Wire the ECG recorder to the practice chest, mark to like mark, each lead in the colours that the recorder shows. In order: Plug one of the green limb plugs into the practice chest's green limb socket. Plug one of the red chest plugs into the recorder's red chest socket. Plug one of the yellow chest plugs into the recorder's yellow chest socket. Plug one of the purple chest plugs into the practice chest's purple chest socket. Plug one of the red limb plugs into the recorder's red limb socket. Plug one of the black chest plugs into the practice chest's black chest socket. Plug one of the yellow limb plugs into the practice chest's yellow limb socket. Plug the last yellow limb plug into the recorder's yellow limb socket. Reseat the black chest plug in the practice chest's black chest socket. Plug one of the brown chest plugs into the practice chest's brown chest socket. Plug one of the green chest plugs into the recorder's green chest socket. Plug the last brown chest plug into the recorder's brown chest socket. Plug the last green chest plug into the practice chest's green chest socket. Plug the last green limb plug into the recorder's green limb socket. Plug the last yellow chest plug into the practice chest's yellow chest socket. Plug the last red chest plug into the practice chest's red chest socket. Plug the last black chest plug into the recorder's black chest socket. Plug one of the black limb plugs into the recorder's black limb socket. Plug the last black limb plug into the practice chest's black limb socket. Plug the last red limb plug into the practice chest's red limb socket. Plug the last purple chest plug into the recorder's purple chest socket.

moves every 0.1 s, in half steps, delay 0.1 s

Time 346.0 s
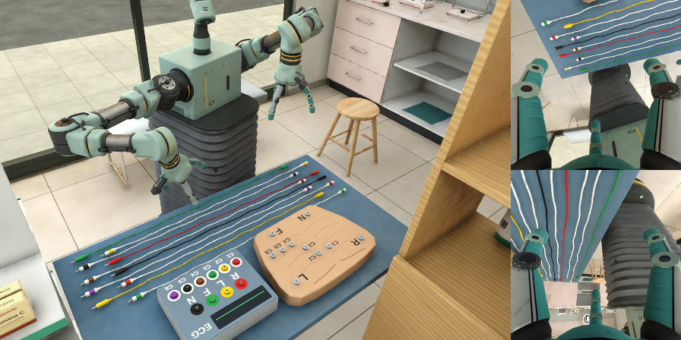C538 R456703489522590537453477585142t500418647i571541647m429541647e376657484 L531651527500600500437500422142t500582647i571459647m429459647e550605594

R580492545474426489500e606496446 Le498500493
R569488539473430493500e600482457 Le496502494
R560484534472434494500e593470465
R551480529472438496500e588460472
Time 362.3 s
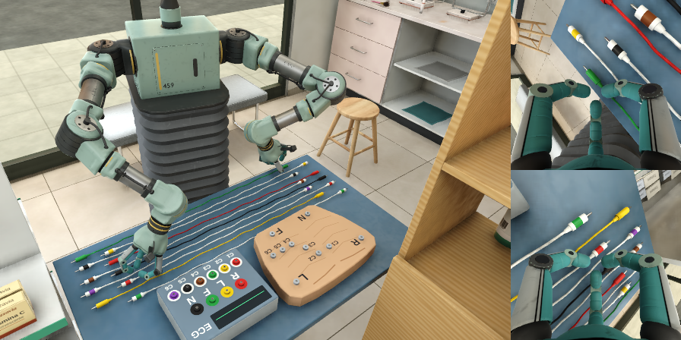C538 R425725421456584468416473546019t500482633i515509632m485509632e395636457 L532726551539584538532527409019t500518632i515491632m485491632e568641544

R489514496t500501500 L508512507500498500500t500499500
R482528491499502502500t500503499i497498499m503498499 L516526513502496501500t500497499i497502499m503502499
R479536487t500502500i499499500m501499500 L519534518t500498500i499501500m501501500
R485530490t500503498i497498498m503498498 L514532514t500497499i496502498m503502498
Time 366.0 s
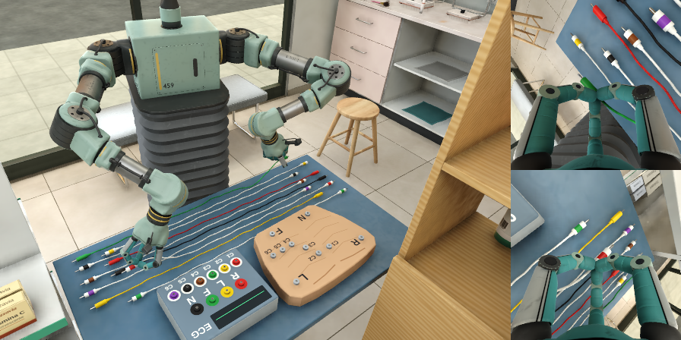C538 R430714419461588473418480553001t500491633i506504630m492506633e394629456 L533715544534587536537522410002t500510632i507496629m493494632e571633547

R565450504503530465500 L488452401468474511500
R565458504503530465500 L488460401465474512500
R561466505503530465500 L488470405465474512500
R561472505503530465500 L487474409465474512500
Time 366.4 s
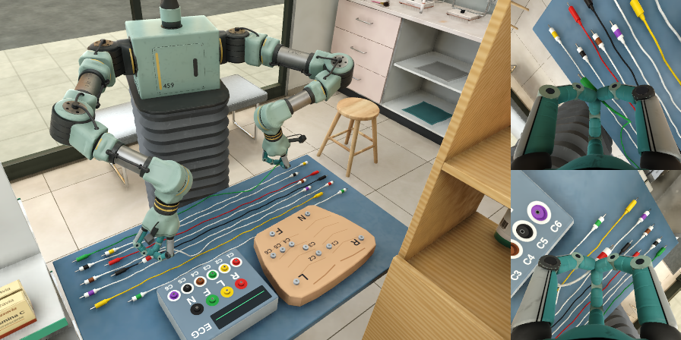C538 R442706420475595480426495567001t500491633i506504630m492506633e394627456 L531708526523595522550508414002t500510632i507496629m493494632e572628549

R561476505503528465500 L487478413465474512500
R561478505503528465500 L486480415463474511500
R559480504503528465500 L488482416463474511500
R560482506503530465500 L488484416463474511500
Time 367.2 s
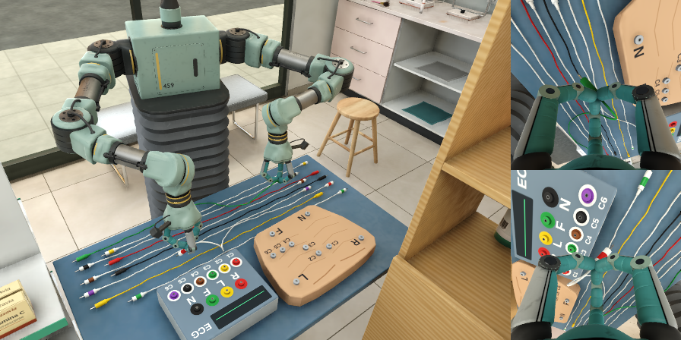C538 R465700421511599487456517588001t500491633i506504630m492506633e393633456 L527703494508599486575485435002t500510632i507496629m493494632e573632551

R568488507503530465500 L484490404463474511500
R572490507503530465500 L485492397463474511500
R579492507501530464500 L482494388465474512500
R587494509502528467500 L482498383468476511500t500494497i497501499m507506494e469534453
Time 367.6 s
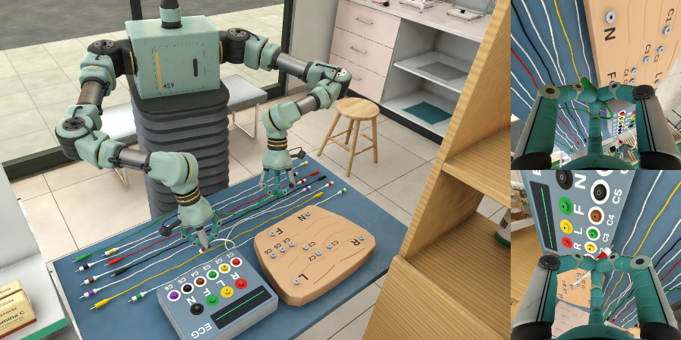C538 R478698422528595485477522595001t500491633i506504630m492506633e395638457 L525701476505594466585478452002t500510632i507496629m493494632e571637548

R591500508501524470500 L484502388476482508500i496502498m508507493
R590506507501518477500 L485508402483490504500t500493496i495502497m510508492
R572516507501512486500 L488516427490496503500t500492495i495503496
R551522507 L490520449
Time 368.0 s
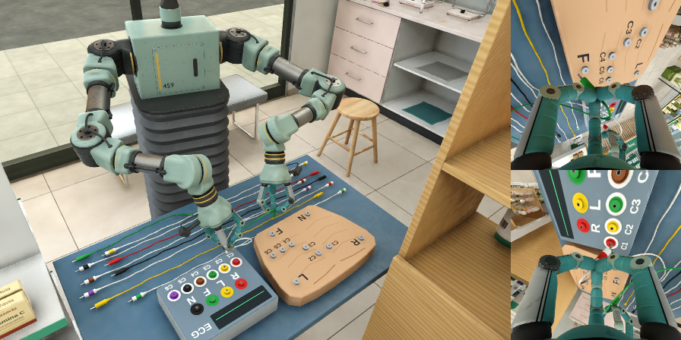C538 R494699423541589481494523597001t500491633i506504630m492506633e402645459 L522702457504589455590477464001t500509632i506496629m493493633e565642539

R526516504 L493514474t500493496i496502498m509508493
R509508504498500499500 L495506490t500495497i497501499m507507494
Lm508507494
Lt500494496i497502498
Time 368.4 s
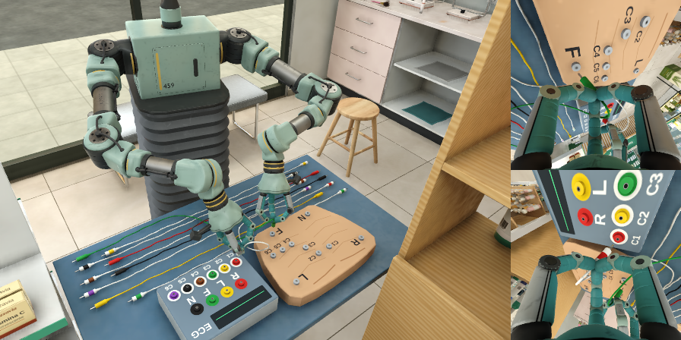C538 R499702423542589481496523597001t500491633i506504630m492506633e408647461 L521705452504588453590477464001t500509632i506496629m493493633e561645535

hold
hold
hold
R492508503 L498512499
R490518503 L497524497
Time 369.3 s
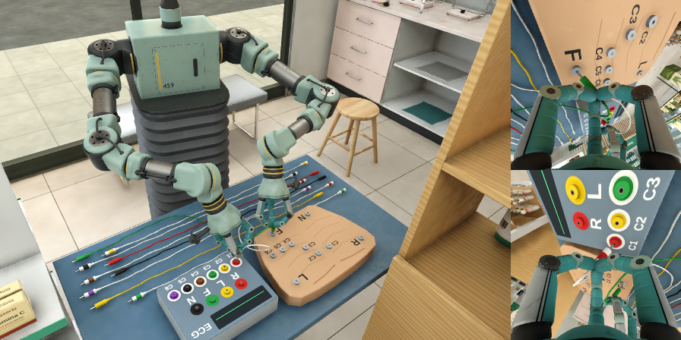C538 R498706423542588481496523597001t500491633i506504630m492506633e408649462 L521710451504588453590477464001t500509632i507497629m493494633e560648535

R504506506 L493508497
R500504504 L494506498
R495504502 L500504504
R491504501 L503502510
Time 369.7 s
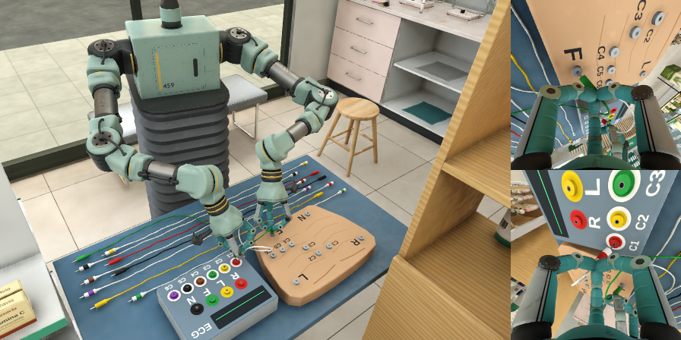C538 R499707424542588481496523597001t500491633i506504630m492506633e409650462 L520712450504588453590477464001t500509633i507497629m494494633e559649534

R487502501 L505500515
R486500503 L503500519t500493495i495502497m509508492
R483500506t500507495i495497497m509493493 L503500520t500492495i494503497m510508491
R480500507t500508495i494496496m510493492 L500500522t500491494i493503496m511509490
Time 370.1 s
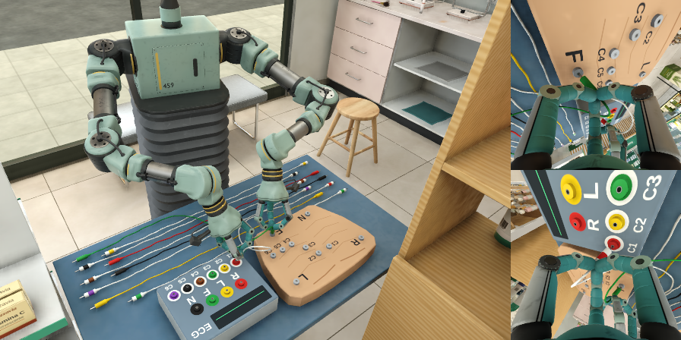C538 R498708424543588480496524597001t500491633i506504630m492506633e408651462 L521711451504588453590477464001t500509633i507497629m493494633e560649535

R477500508t500509494i493496495m511492491 L501500524
R477498508 L500500526
R482498508 L500500522
R487498506 L500500517
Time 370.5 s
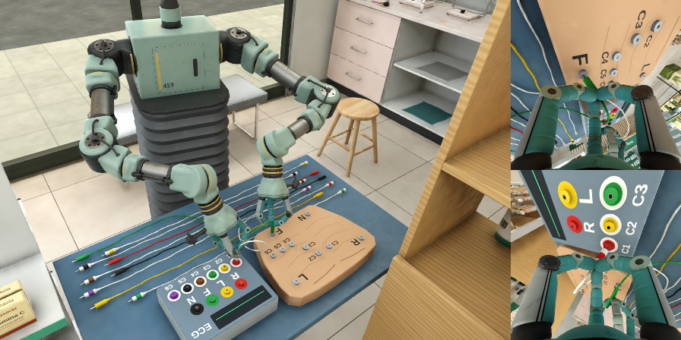C538 R495707425543588480496524597001t500491633i505503630m492506633e404651461 L521711454504588453590476464001t500509633i506497630m493494634e562649537

hold
R495498502
Lt500492495i495503496m510508491
Rt500507496i496497497m508494494 Li494503495m512509490
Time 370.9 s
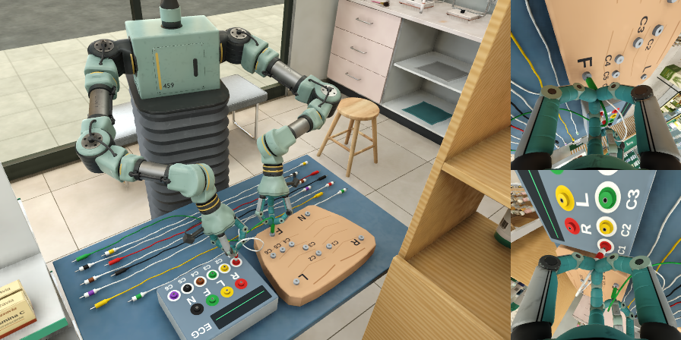C538 R494707425543588481496523597001t500491633i505503630m492506633e402651461 L521711456504588453590477464001t500509633i506497630m493494634e562649538

Lt500491494
Lt500492495i495503496m511508491
Rt500506496i497498498m507494494 Lt500495497i498501499m507507494
Rt500505497i499499499m506495496 Li499500499m506506495
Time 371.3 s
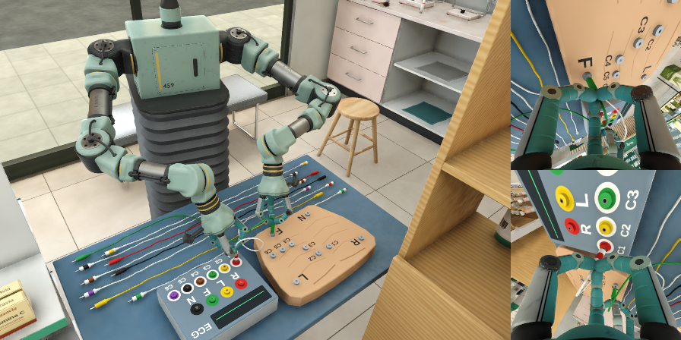C538 R494707425543588481496523597001t500492633i505504630m492507633e402651461 L521711456504588453590477464001t500508633i506497630m493493634e562649538

hold
Lt500495497
hold
R499502504 L497502501
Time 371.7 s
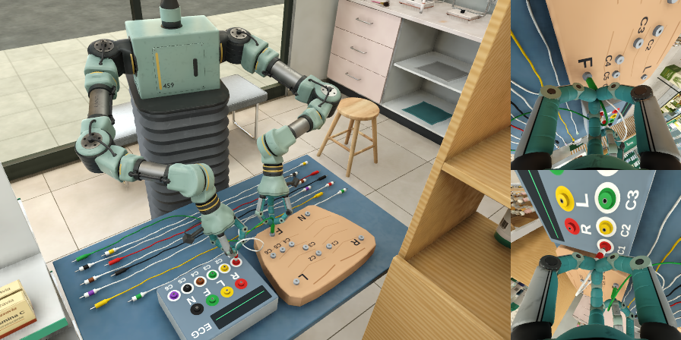C538 R494707425543588481496523597001t500492633i506504631m492507634e402651461 L521711456504588453590477464001t500509633i506496630m493493634e562649538

R499508504 L497508501
R497514503i498498498m506495495 L499514502i498501499
R497520501t500506496i497498497m507494494 L499520502t500494496i497502498m508507493
R497524501t500507496i496497497m509493493 L499524502i496502497m509508493
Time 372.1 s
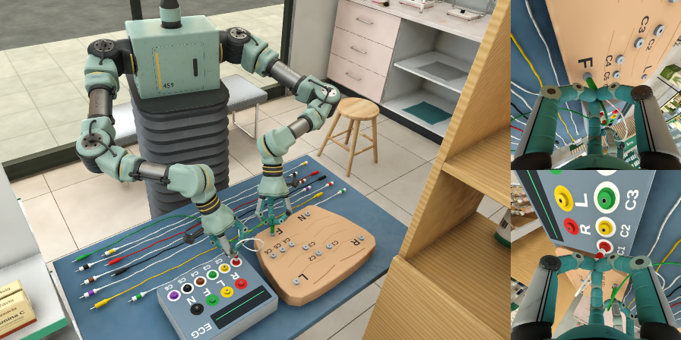C538 R494708425543588480496524597001t500491633i506504631m492507634e402652461 L521712456504588453590477464001t500509633i506496630m493493634e562650538

R499526502t500507495i495496496 L499526502t500493496i495503497m510508492
R497526501t500508495i494496496m511492492 L499526502t500492495i494503496m511509491
R495526502t500509494i493495495m512491491 L499526504t500491494i494504495m512509490
R495526502 L499526504
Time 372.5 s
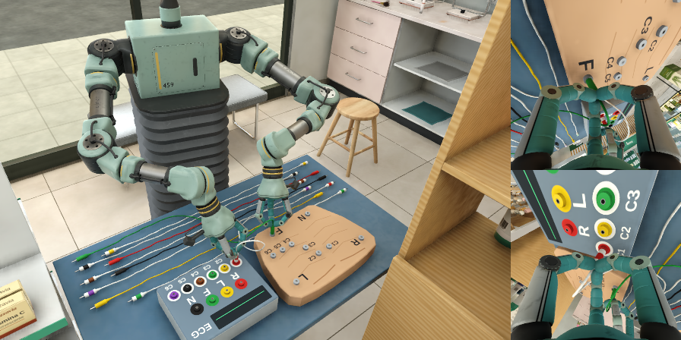C538 R494710425543588480496524597001t500491633i505503630m491507633e403653462 L521713456504588452590476464001t500509632i506497630m492493633e562651539

hold
R496516500i493496495 L499516504m513509491
R496504500 L499504504
R496500500 L499500504
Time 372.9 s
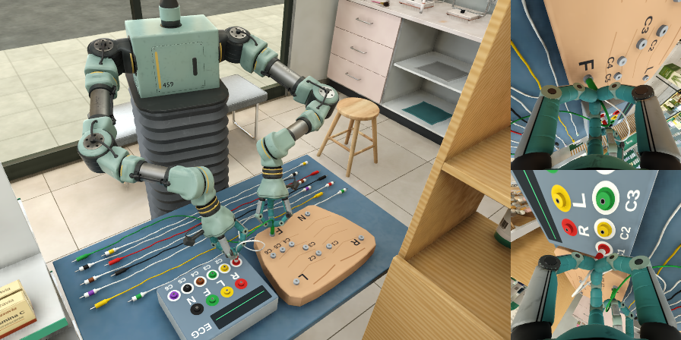C538 R494710425544588480496524597001t500491633i505503630m491506633e403653462 L521713456504587452590476464001t500509632i506497629m492494633e562652539

hold
L499500504
hold
hold
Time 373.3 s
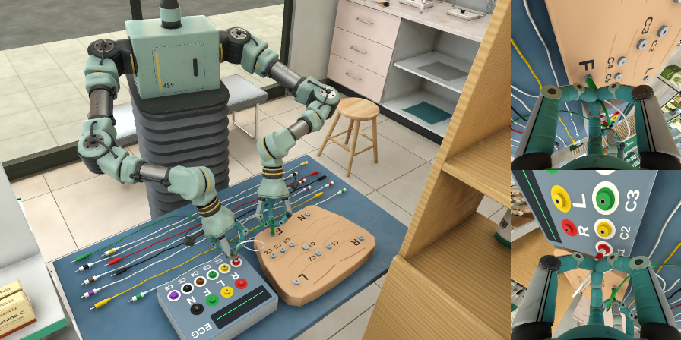C538 R494710425543588481496523597001t500491633i505503630m491506633e403653462 L521713456504588453590477464001t500509633i506497630m492494633e562651538

R495498502t500509494i494496495m511492491 L499498504i494503495m512509490
R495496502t500504496i499499497m506495494 L499496504t500496497i499500498m506505494
R495494502t500495499i506503501m498500498 L499494504t500504499i506496501m497500497
R495490502t500491500i510505502m493502499 L499492504t500509500i509494503m492498499
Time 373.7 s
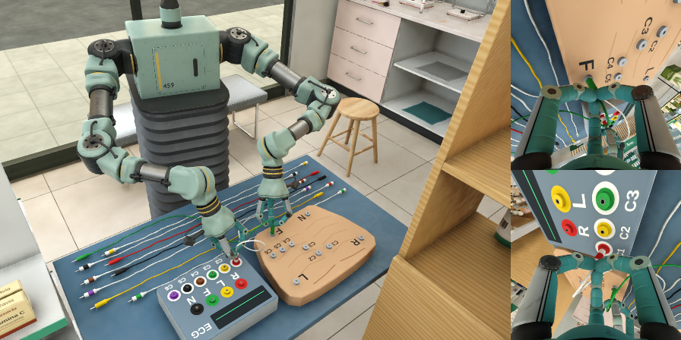C538 R494709425543588481496523597002t500491633i505504630m491506633e403652461 L521713456504588453590477464002t500509632i506497630m492493633e562651539

R492486503t500490500i510505503m493503500 L498486506t500509500i509495503m492497499
R489480506t500494501m493503501 L496480509t500506501m493497501e503484497
R479472511t500498500m497501501e480496496 L497472518m497499501
R464462514 L500464528
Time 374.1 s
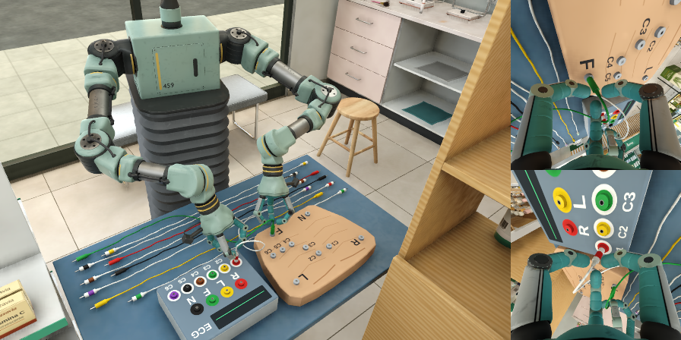C538 R493708426542588481496523597020t500481633i515509633m484509633e402652461 L521711457504588453590477464020t500518632i515491632m484491632e562650539

R441458520499498502500t500501500m501500500 L509460549503502499500
R419458526500494506500 L516458564507504498500t500499500m501500500
R400468529498484516500 L524466576516512493500
R393480531497476525500 L529476578525518491500
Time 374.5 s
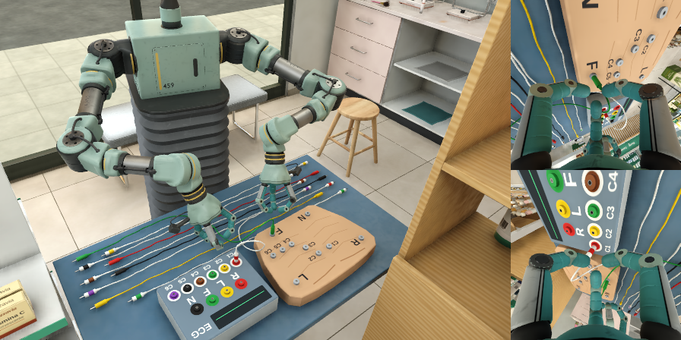C538 R483701429541589481493524597020t500482633i516509633m484509633e392649459 L523705465504589455590477462020t500518633i516491633m484491633e567645543

R398490529495470530500 L532486571530522488500
R408498526496468533500 L531494564532524489500
R418502523495466535500 L528500559532524489500
R423504521495466535500 L527502556532526489500
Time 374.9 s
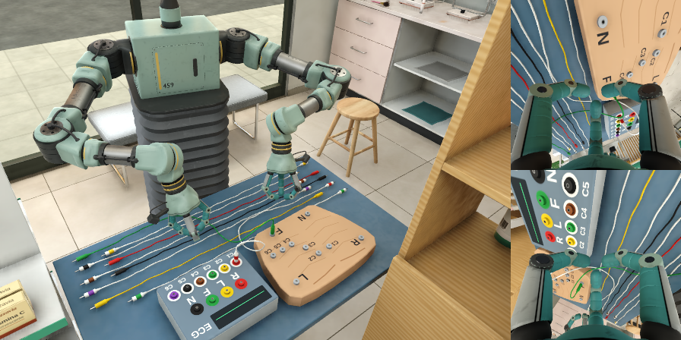C538 R465700434528595484473524593020t500482633i516509633m484509633e380642458 L529703477505595470582479447020t500518633i516491633m485491633e571638548

R425506522495466535500 L527504552530526488500
R429508521495468535500 L526504549530524488500
R432510520495468535500 L524506548533524487500
R434510519494468536500 L525506546533524487500
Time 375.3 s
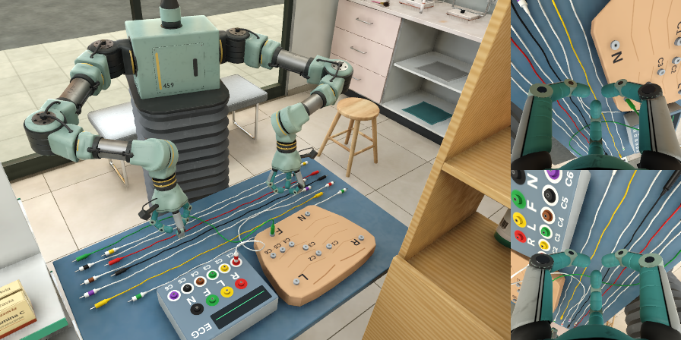C538 R452702437511598485450519585020t500482633i516509633m484509633e377635457 L534704487509599487572485432020t500518633i516491633m485491633e572633549

R434512519494468536500 L523508546533526487500
R434512519495468535500 L523510546530524488500
R434512521495468535500 L523510546530524488500
R434514521495466535500 L522512547530524488500
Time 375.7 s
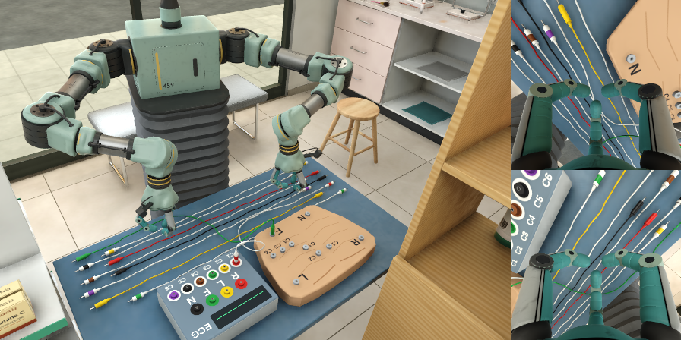C538 R441704440494598482432509572020t500482633i516509633m484509633e376629457 L538706495515599504560494420020t500518633i516491633m485491633e571629546

R434516521493466534500 L522514547530524488500
R433520523493468534500 L524516548533524487500
R431522522493468534500 L524520548533526487500
R427526523495468535500 L525522551533526487500
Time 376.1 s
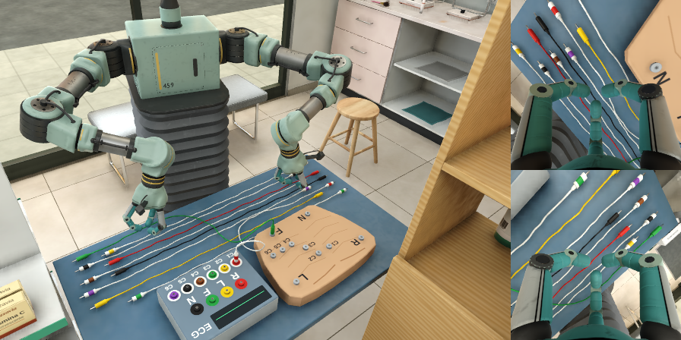C538 R429707443478594475418496557020t500482633i516509633m484509633e376625457 L543709503524595520548507412020t500518633i516491633m485491633e570627544

R422534523495468535500 L526530553530524488500
R418542523495468535500 L528538554530524488500
R418554522495472530500 L527550551528522489500
R425564516497476525500 L525558546523518492500
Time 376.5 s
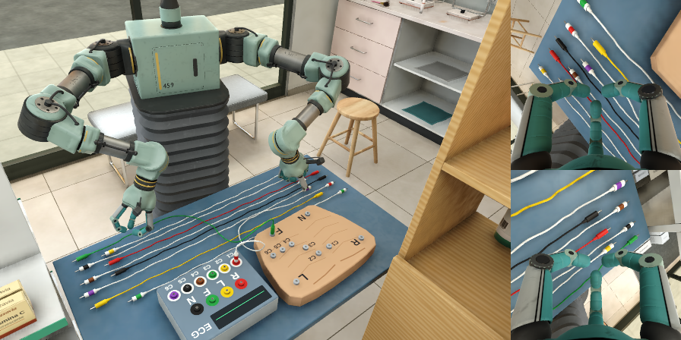C538 R415714447465588467411480541020t500482633i516509633m484509633e377624456 L548715513534588533535521409020t500518633i516491633m485491633e568627540

R442566510499486514500 L518556535515512495500
R462558504 L514548525
R480536501499498502500 L507530514
L502514507
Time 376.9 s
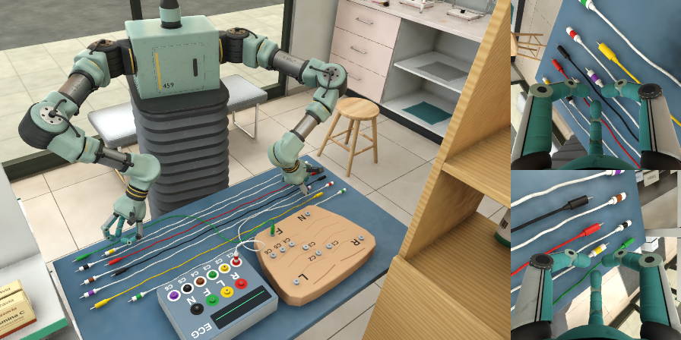C538 R406724448461584463410473534020t500482633i516509633m484509633e376630457 L552724518539584538530528409020t500518633i516491633m485491633e566632539

L499502502498500499500
hold
hold
hold
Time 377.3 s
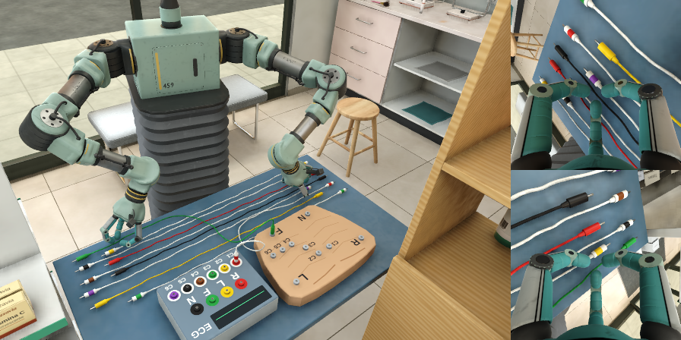C538 R405726448461584463410473533020t500482633i516509633m484509633e375632457 L552726519539584538530527408020t500518633i516491633m485491633e566634539

R499498502
R501500503
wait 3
R494510493i499500500 L505510509500496500500
R490522487498498499500t500503499i496498498m504498498 L512524513500494500500t500497498i497502498m503502498
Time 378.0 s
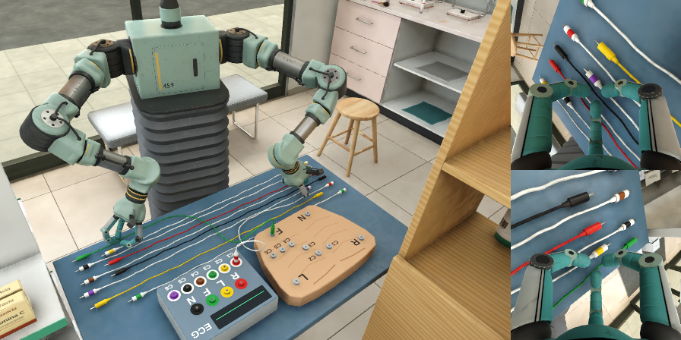C538 R405726448461584463410473533020t500482633i516509633m484509633e376632457 L552726519539584538530527408020t500518633i516491633m485491633e566634539

R486530486t500502500i498499500m502499500 L515532517t500498500i498501500m502501500
R487528489t500503499i496498498m504497498 L512530513t500497499i496502498m504502498
R491522494t500500501i500500501m500500501 L507522509t500495498i493504496m507504496
R494516498t500499500 L502516507t500501501i500500501m499500501
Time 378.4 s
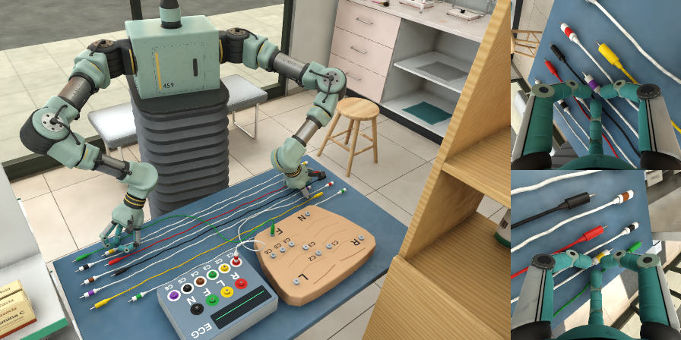C538 R404731446461584462410473533015t500485632i513508632m487508632e375635457 L554730521538584539532527409015t500515632i513492632m487492632e567637540

R497510501t500499500 L499510504t500502501
Rm498501501
Rt500499501 Lt500503502m496498503
Rm497501501 Lt500504502i502499501m495497503
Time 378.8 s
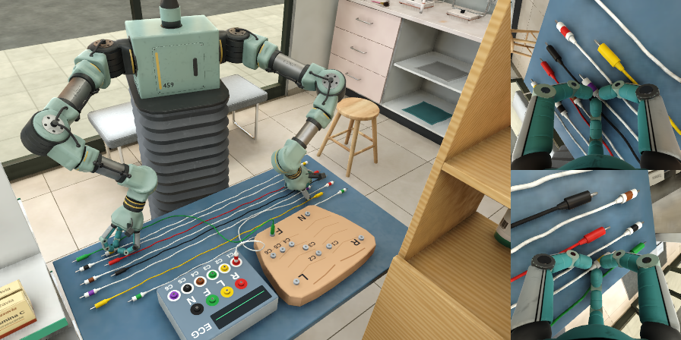C538 R404732445461584462409473533014t500485632i513508633m488508632e375636458 L554732521538584539532527409011t500514631i513493632m489494631e567638541

Rt500498501 Lm494497503
Rt500504501i496497500m502498501 Lt500497502i500500501m502501502
Ri499500500
Rt500504501m502497501 Lt500496501m503502501
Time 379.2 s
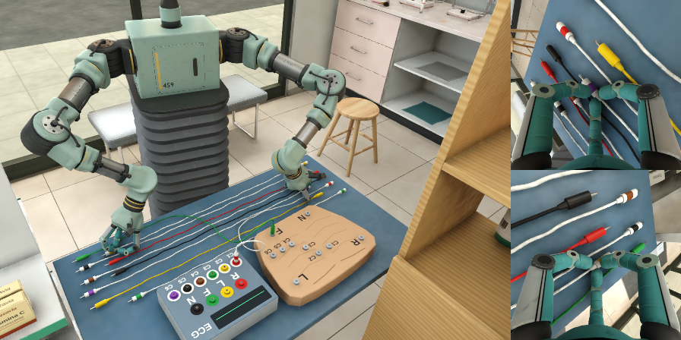C538 R404732445461584462409473533013t500486632i513508633m488508631e374636458 L554732521538584538532527409013t500513632i514492633m489493632e567639541

Rt500505500i500500499m499499500 Lt500495500i499500499m504504500
Rt500505500m498500500 Lt500500499i499501499m500502500
Rt500505500 Lt500497498i494503497m504504497
Rt500502498i495498498m504496498 Lt500496497i494504497m504505496
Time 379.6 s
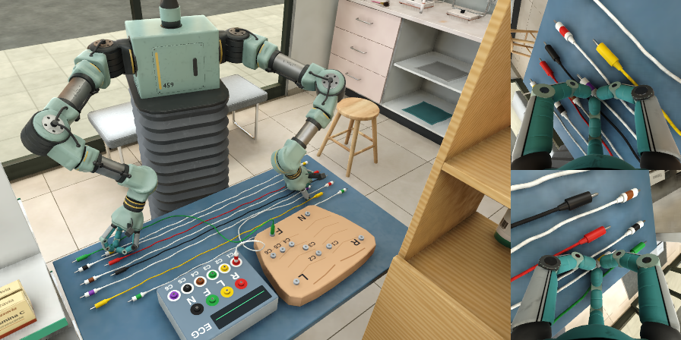C538 R404732445461584462409473533009t500492633i513507632m489508632e375636458 L554733521538584538532527409008t500510633i514492633m492493633e566639541

Rt500502497i494497497m505495497 L501502503
R496500500 L501500503
R496496499i495497498m506495497 L501496503
R498488499t500504497 L501488503i497502499m505505496
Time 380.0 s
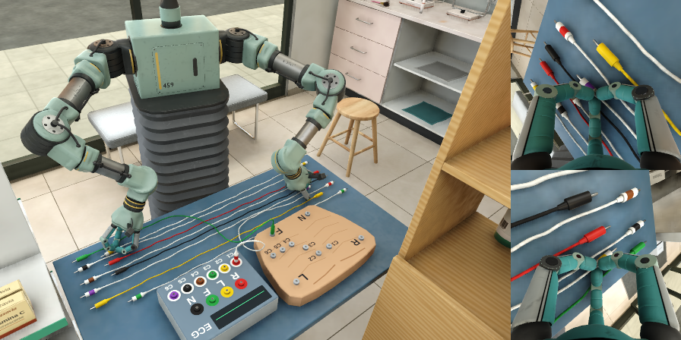C538 R403732445461584462410473533005t500492632i510506630m490507632e375636458 L554732521538584538532527409005t500510632i510494630m492493633e566639541

R498480499i496498499m507495496 L500478504t500495497i496502498m506505495
R499470502t500506496i496498498m507495495 L499468502m507506494
R500462504i497498498m507494495 L496460500t500494496i496502498m507506494
R502458507 L494458500
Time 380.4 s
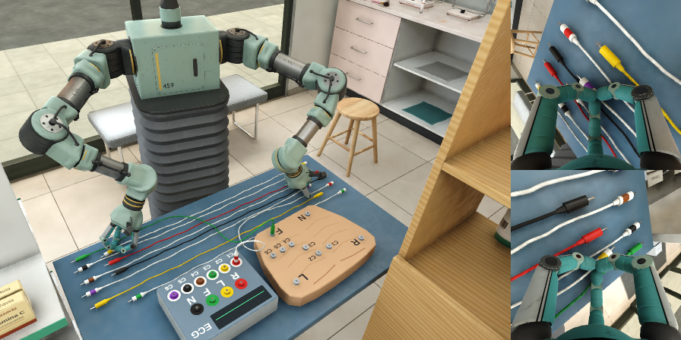C538 R403730445461584462409473533002t500492633i507504629m491507632e374634457 L555730521538584539532527409002t500509632i507496629m492493633e567637541

R503462508t500506496 L493462497t500496498i500500501m505505496
R504470506i497498498 L494472498t500495497i499500500m506506495
Li498501499m507506495
L498492499t500494496i497502498m508507494
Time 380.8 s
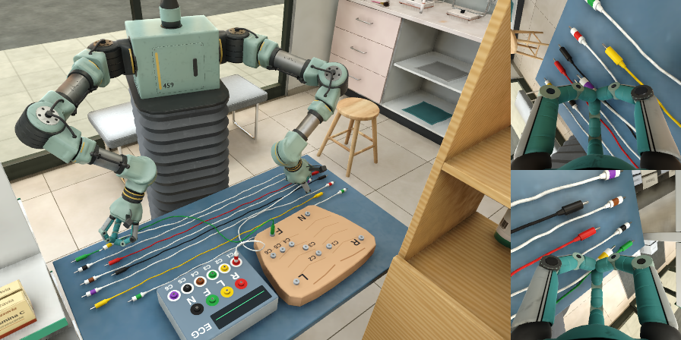C538 R404724446461584461409473533002t500492633i506504629m492507633e373630457 L554724521538584539532527409002t500509632i507496629m492493633e568632541

hold
hold
hold
R509482499 L495480491498498499500
R521466495501502496500 L489462479496494500500
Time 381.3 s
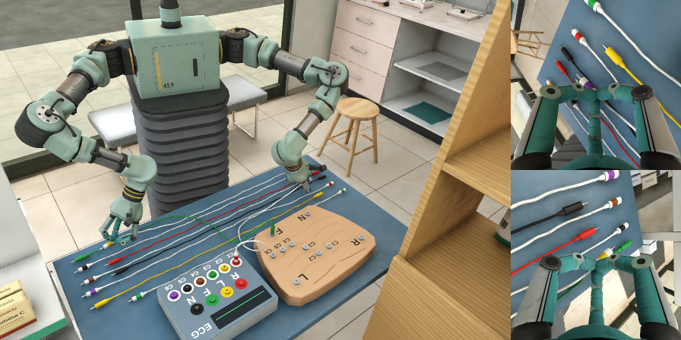C538 R404723446461584462409473533002t500492633i506504629m492507633e373629457 L554723520538584539532527409002t500509633i507496629m493493633e568632541

R539448488504508491500 L483442457488488502500
R554440483505514483500 L478434442481482503500
R567438477507522477500 L475436428475474503500
R576444476507526471500 L473442421471470503500
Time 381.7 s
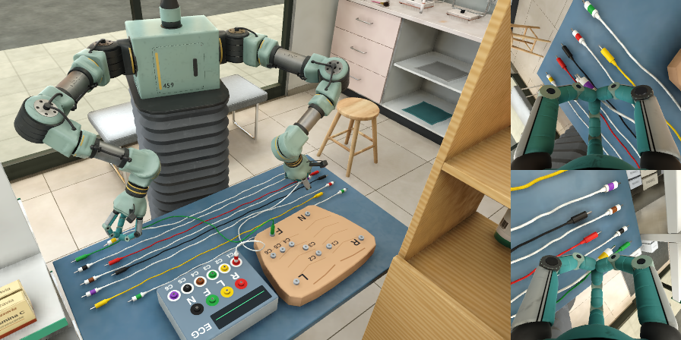C538 R410716444464586464410477536002t500492633i506504629m492507633e374625457 L551716514535586536537522410001t500509633i507496629m493493633e568628540

R579452475508528469500 L472452418468468505500
R576460476509526467500 L473462421467468506500
R572468477509526467500 L474470425465468506500
R570472476509528467500 L475474428465468506500
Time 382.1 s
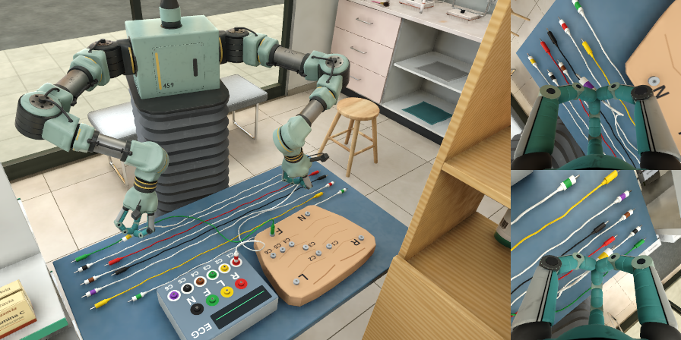C538 R424708440475593474413490549002t500492633i506504629m492507633e375623457 L547707499527593526553508415001t500509633i507497629m493493633e567625539

R569478478509528467500 L474478430466468504500
R568480480509528467500 L476480430467468506500
R566482479509528467500 L475484432467466506500
R566484479508528469500 L475484432465466506500
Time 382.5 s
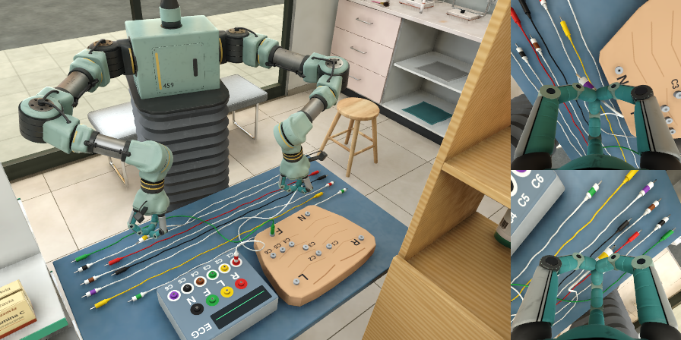C538 R436704436490598482422503563002t500492633i506504629m492507633e376626457 L542704486521597511568494427001t500509633i507497629m493493633e566627537

R566486479508526469500 L475488432466468504500
R566486479508526469500 L475488432466468504500
R566486479509528467500 L475488432466468504500
R568488480509528467500 L473490431465468506500
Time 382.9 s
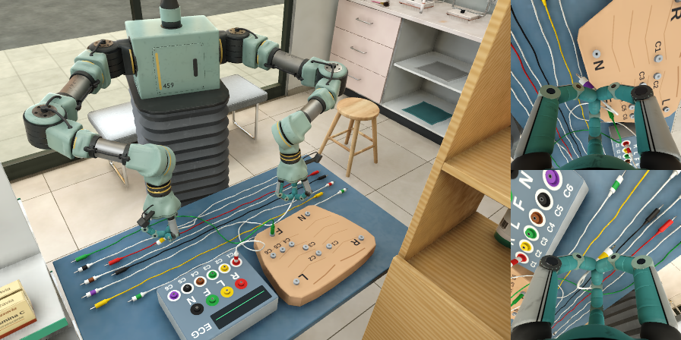C538 R449702432506599488435513575002t500492633i506504629m492507633e378630457 L538702474517598495581483444001t500509633i507497629m493493633e564630535

R571490479507528466500 L472490429465468506500
R573490477507528466500 L472492424467468506500
R576492476507528466500 L470492419465468506500
R583492475509528467500 L467494414465468506500
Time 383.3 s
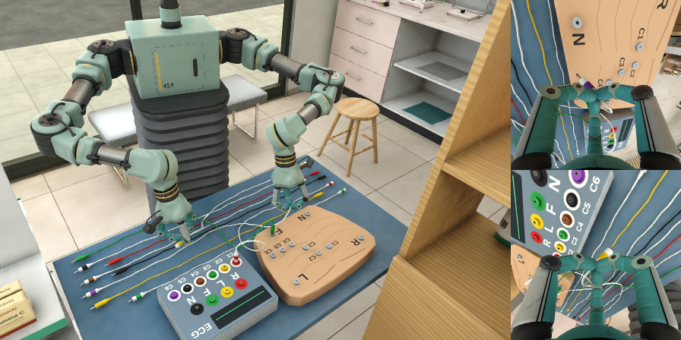C538 R462701428523597490452520585002t500492633i506504629m492507633e381636457 L534700460516596479591477465001t500509633i507497629m493493633e561634532

R590494473508526469500 L466498407466468504500
R599498472507526471500 L464504400468470505500e442530445
R596502474505520476500 L464514402475476503500e435516440
R587510476504514484500t500507496i496497498m507493494 L466524411481482503500t500493495i496502497m509508492e433516441
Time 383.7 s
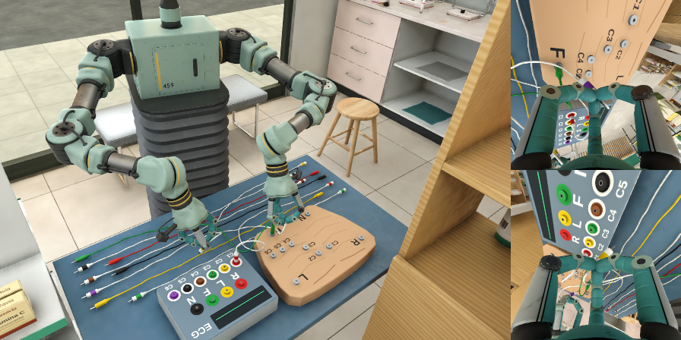C538 R478700423539591490471523593002t500492633i506504629m492507633e390643458 L528700444519591464596476488001t500509633i507497629m493493633e554640525

R565516483t500506496i497498498m507494494 L474532434t500492495i495503497
R546520488500502496500 L484534459494496500500t500491494i494503496m511509490
R524514494i497497498 L492524482
L495510496t500494496i497502498m508507493
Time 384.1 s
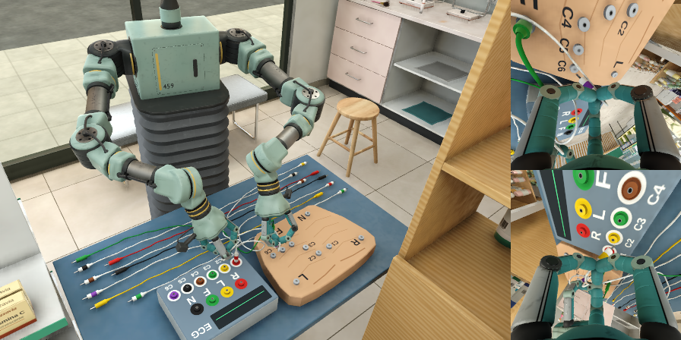C538 R491703419545589490478522595001t500492633i506504629m492507633e402646459 L524706430521589459597476498001t500508633i506497629m493493633e545642517

hold
L499498504
R497498503
hold
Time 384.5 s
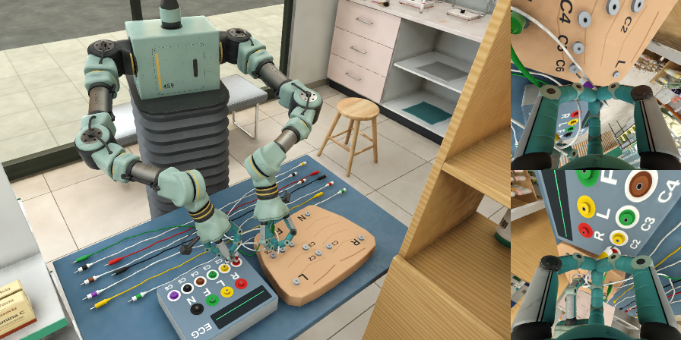C538 R492704418545588489478523595001t500492633i506504630m492507633e404647460 L523708429521588458597476498001t500508633i506497629m493493633e544644516

hold
hold
R496496505 L500496504
hold
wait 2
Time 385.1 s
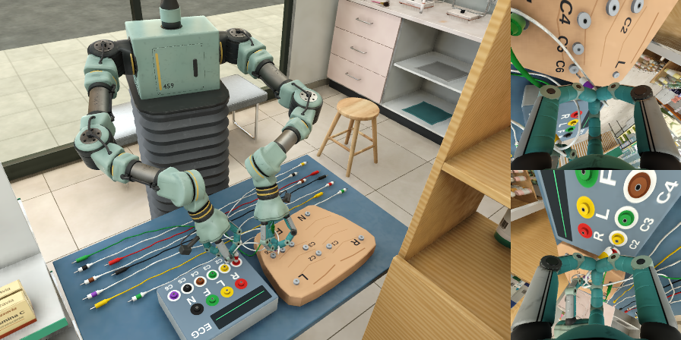C538 R492704418545588489478523595001t500492633i506504630m492507633e403647460 L523708430521588458597476498001t500508633i506497629m493493633e544644516

hold
R496502500 L500502504
R494506498 L502508507
R496510500 L500512504
R502510505 L498512499
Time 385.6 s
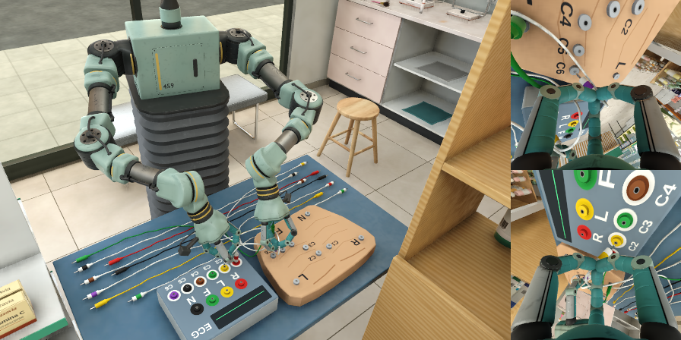C538 R491705418545588489478523595001t500492633i506504630m492507633e403647460 L524709430521588458597476498001t500508633i506497629m493493633e544644517

R505510509 L496510494
R508510507 L494510493
R504508506 L495508496
R500508504t500507495i496497497m508493493 L496506499e488498491
